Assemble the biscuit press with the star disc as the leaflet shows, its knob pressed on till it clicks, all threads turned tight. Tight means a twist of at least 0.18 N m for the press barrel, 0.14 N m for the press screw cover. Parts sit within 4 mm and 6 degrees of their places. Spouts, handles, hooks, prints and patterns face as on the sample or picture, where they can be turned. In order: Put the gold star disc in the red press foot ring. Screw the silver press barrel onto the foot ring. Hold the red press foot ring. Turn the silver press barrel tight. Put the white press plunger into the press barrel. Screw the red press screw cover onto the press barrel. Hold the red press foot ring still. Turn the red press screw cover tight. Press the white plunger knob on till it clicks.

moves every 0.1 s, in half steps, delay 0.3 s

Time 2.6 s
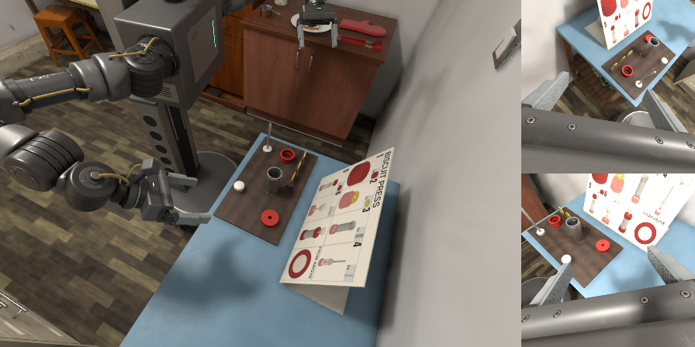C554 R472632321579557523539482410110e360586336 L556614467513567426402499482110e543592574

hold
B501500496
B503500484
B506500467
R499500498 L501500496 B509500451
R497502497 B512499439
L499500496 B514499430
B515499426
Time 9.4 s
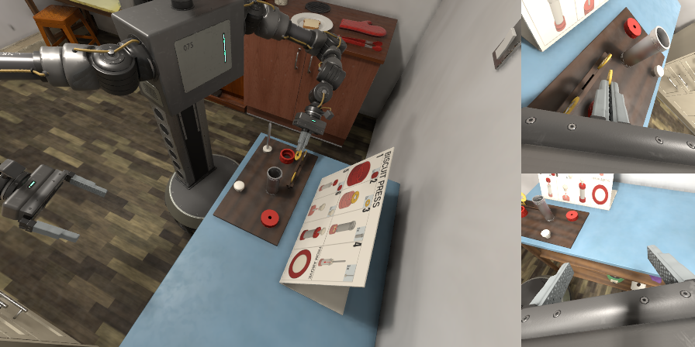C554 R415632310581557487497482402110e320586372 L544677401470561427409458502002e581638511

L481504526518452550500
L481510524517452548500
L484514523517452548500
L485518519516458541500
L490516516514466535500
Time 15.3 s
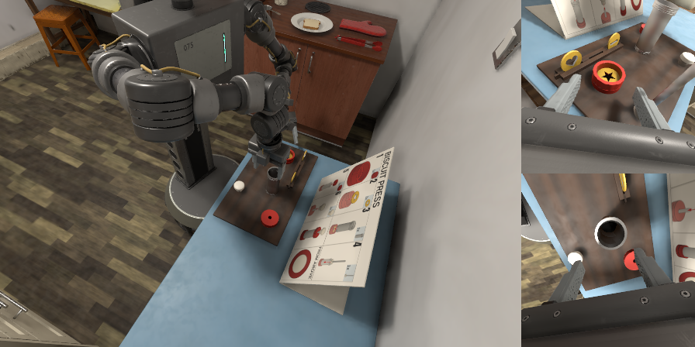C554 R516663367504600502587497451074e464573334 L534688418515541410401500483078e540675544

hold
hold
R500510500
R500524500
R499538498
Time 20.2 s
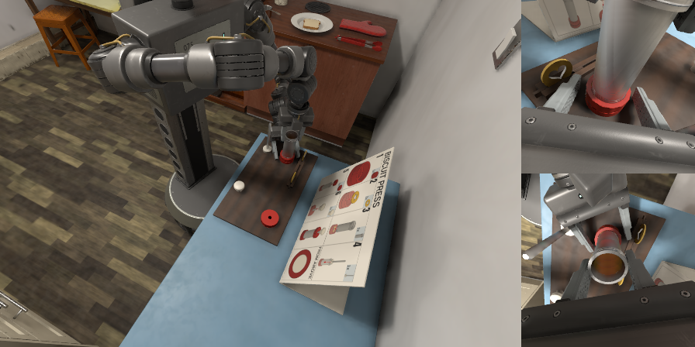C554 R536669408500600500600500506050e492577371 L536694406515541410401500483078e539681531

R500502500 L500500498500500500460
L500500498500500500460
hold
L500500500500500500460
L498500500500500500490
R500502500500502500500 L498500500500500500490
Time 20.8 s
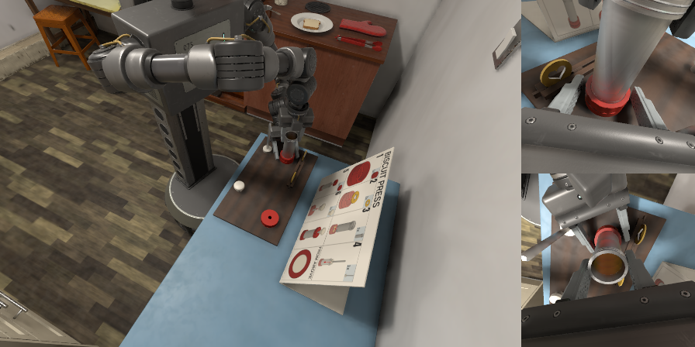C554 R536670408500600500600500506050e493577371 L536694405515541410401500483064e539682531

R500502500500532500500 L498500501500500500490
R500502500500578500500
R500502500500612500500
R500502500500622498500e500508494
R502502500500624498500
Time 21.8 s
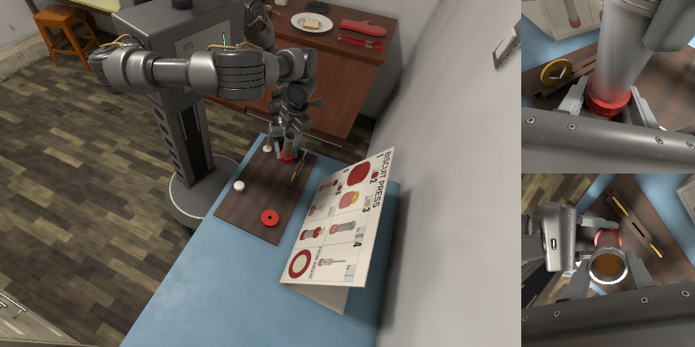C554 R536670408500600500546500411050e493581369 L536694405515541410401500483056e539682531

R500502498498624500500e501502502
R500502498498624500500e501502502
R500502498500622500500e502504500
R500502498500622500500e501500502
R500502498500624500500e501496504
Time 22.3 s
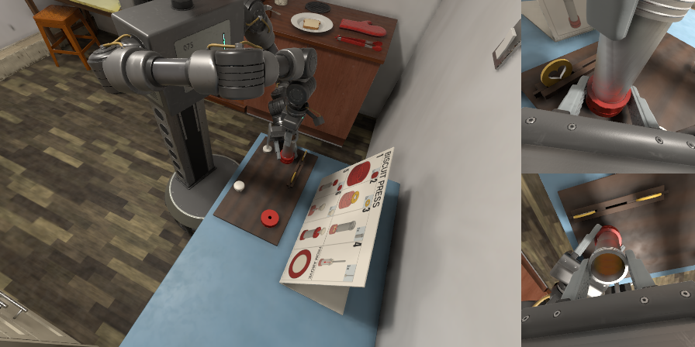C554 R536670408500600500446500416050e493580370 L536694405515541410401500483056e539682531

R500502498498624500500e501502502 L500500500
R500502498498624500500e501502502
R500502498500624500500e502506500
R500502498500622500500e500500500
R500502498500622500500e500500500
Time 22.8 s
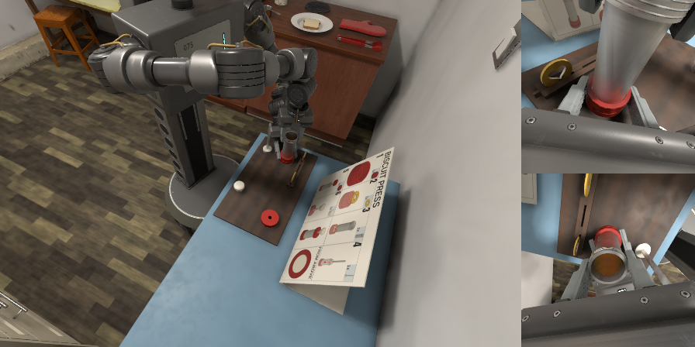C554 R536670408500600500400500503050e493580370 L536694405515541410401500483056e539682531

R500502498500622500500e501500502
R500502498500624500500e500504498
R500502498500622500500
R500504500500622500511e501508496
R500504500500590500500
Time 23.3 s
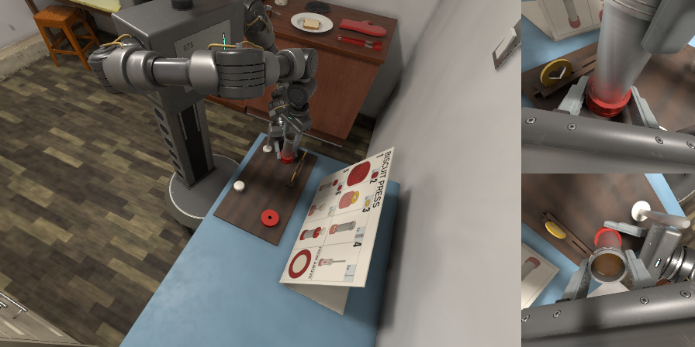C554 R536670408499600500452500587050e493581370 L536694405515541410401500483056e539682531

R500504500500544500500
R500500500500512500500
R500498500500500500500
R500498500500466500500
R500500500500422500500
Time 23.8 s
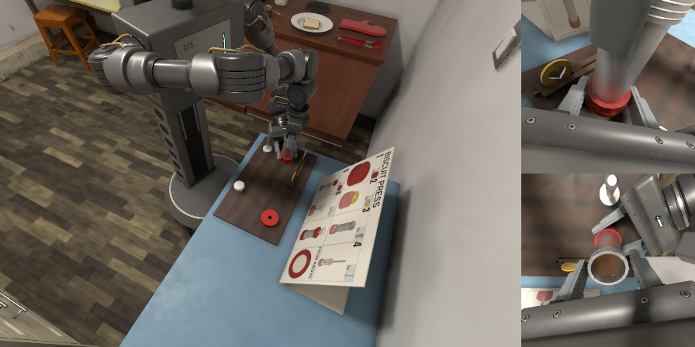C554 R536671408499600500521500598061e493582369 L536694405515541410401500483056e539682531

R500500500500388500500e497470514
R500500500500378500500
R500500500500378500500
R500500500500378500500e496468517
R500500500500378500500
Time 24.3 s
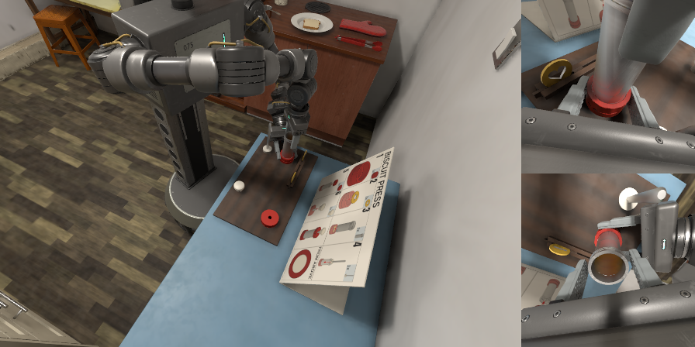C554 R536671408499600500469500595061e493579371 L536694405515541410401500483056e539682531

R498498500500378500500
R498500500502376500500
R500500498502378500500e496482509
R500500500500378500500e499492504
R500498500500378500500
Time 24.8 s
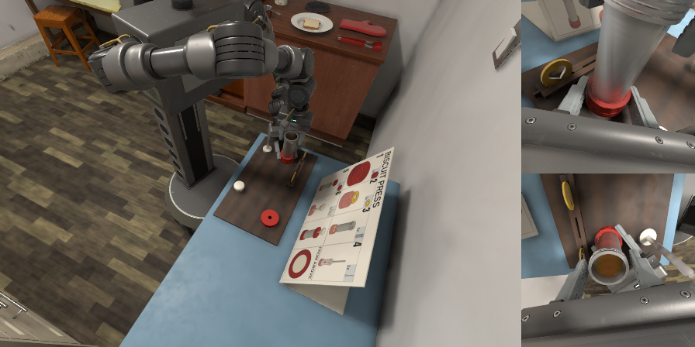C554 R536671408500600499402500521061e492572375 L536694405515541410401500483056e539682531

R500500500500378500500e500502498
R500500500500378500500
R500500502502378500500e499504496
R500500500500378500500e499502496
R500500500500378500500
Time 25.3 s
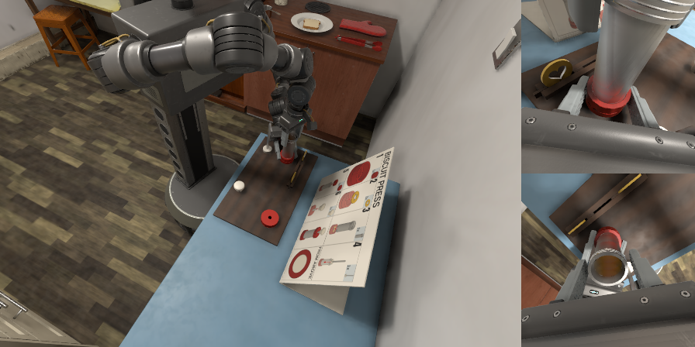C554 R536671408500600499432499426061e492569377 L536694405515541410401500483056e539682531

R500500498500378500500e500500498
R500500500500378500500e499500498
R500500502502376500500e499502496
R498500500500378500500e499500498
R500498500500378500500e501504496
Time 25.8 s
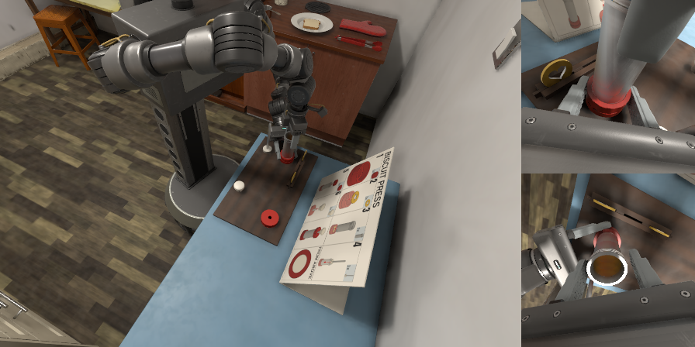C554 R536671408500600500529500404061e492569377 L536694406515541410401500483056e539682531

R500500500500378500500e500502498
R500500500500378500500e500502498
R500500500500378500500e500498502
R500500500500378500500e500500500
R500500500500376500500
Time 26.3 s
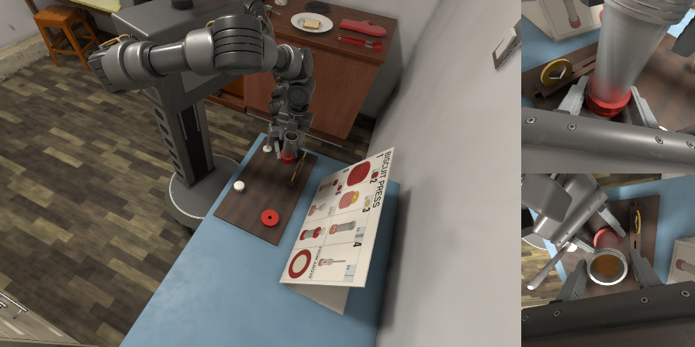C554 R536671408500600500597500476061e492570376 L536694405515541410401500483056e539682531

R498500500500378500500
R498500500500410502500
R500498500500456502500
hold
R500500498
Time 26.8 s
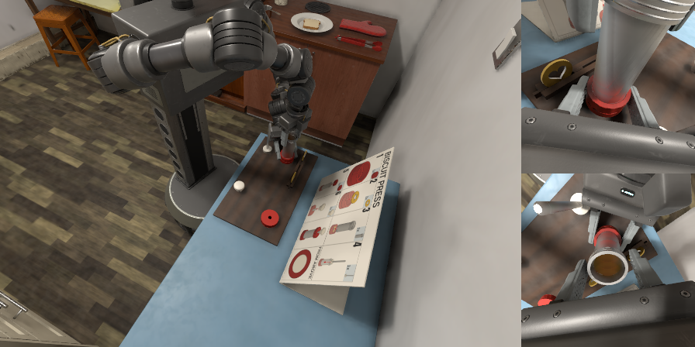C554 R536671408500600500571500571061e491568378 L536694405515541410401500483056e539682531

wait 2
R500500500500500500460
R500500500500500500460
R500500500500500500460
R500498500500500500460
R500500500500500500490
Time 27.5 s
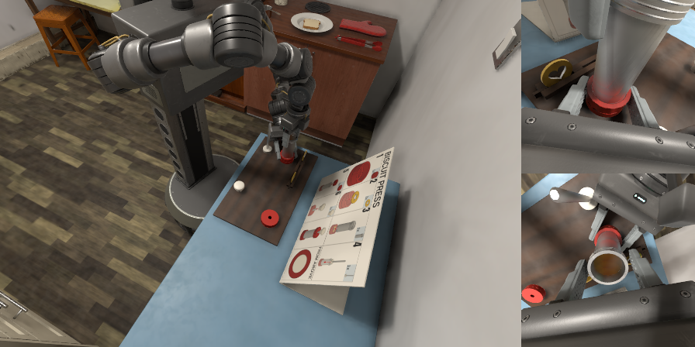C554 R536671408499600500563500577061e491566379 L536694405515541410401500483056e539682531

R500500500500532500490
R500500500500578498490
R500500500500612498500
R500500500500622498500
R500500500500620500500
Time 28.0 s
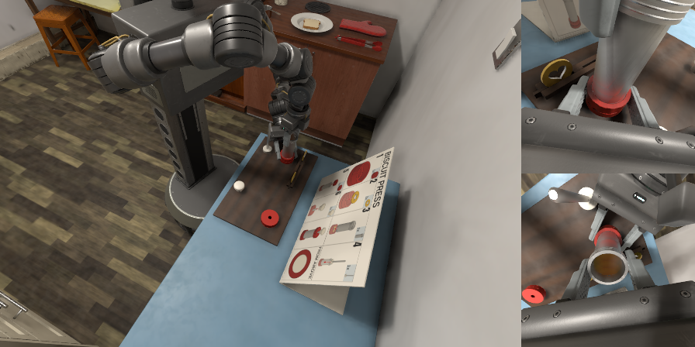C554 R536671408499600500568501574049e491567379 L536694405515541410401500483056e539682531

R500500502500622498500
R500500500500624498500 L498500500
R500500500500624498500
R502500500500624498500
R502500500500622498500
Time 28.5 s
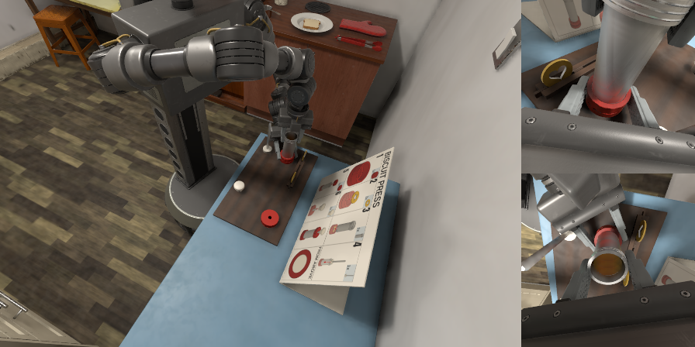C554 R536671408499600500599501484049e492574373 L536694405515541410401500483056e539682531

R502500500499624498500e502518492
R502500500499622498500e501510496
R502500500498622500500e500502500
R502500499498622500500e500502500
R502500499498622500500e499492504
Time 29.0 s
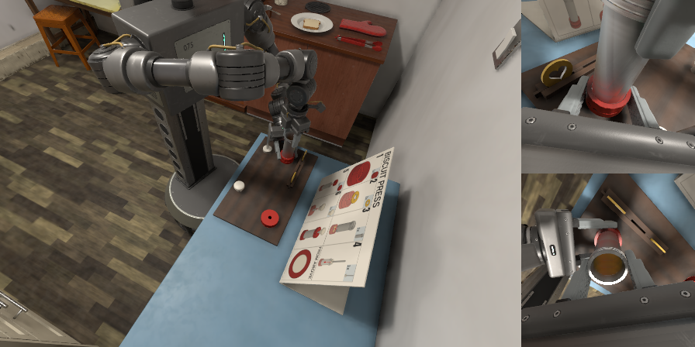C554 R536671408500600500536500407049e493581370 L536694405515541410401500483056e539682531

R500500498498624500500e500496502
R500500498498624500500e501496504
R500500498498622500500e500500500
R500500498498622500500e501496504
R500500498498622500500e500496502
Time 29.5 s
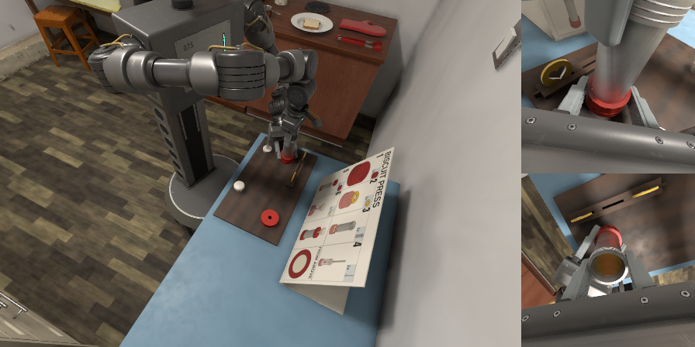C554 R536671408499600500438500422049e493581370 L536694405515541410401499483056e539682531

R500500498498622500500e501496504
R500500498498620500500e501502502
R500500498500624500500e501500502
R500500498500622500500e500502500
R499500498500622500500e500500500
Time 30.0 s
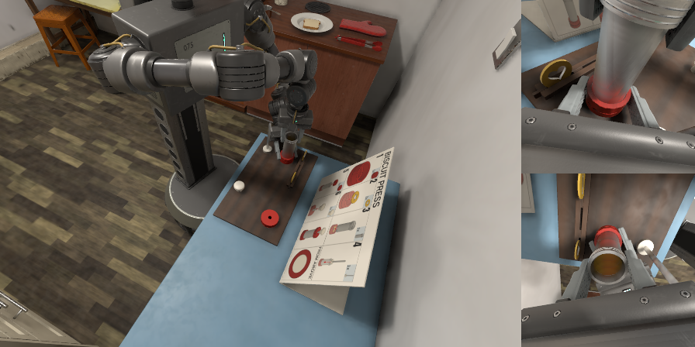C554 R536672408500600500401500513049e493581370 L536694405515541410401500483056e539682531

R498500500500622500500e500504498
R500500500500622500500e500500500
R500500500500622500512
R500500500500588500500
R500500500500544500500
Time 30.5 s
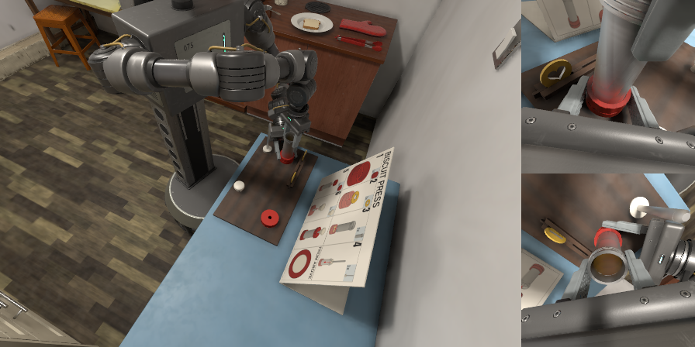C554 R536672408500600500461500592049e493582370 L536694405515541410401500483056e539682531

hold
hold
R500500502502468500500
R500500500502422500500e498476508
R500498500500388500500
